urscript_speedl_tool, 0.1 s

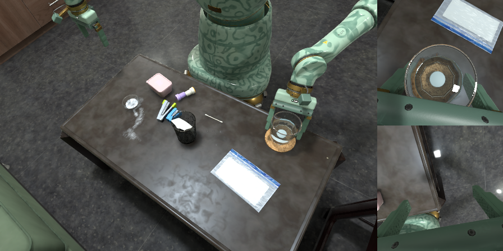R -438 568 788, 0 100 0, -81 0 59, 110. L 225 674 380, -25 82 -52, -90 1 44, 86. Camera 744, -10 84 53, 99 11 0

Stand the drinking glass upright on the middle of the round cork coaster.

speedl(in_tool([0.000, 0.000, 0.000, 0.00, 0.00, 0.00]), a=5) # right
rq_move(0) # right
speedl(in_tool([-0.030, 0.001, 0.035, 0.00, 0.00, 0.00]), a=5) # left
rq_move(69) # left
